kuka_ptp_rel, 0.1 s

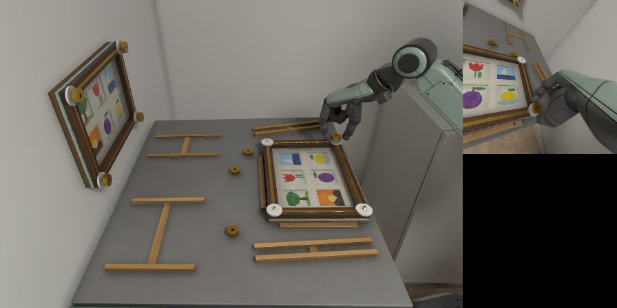R joints -7 4 122 -1 -87 1, 566 81 835, 3 0 -100, 99 11 3, 9, tips 5 37 149, 35 75 150, 8 54 84, -13 50 75. Torso joints 583. Base. Camera 186 765 1306, 63 -52 -58, -66 -75 -4

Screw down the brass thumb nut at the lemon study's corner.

GRIP(0.0)
SET_thumb({thumb_x 3.0, thumb_y 3.5, thumb_z 0.2})
SET_index({index_x -2.9, index_y -3.8, index_z 0.1})
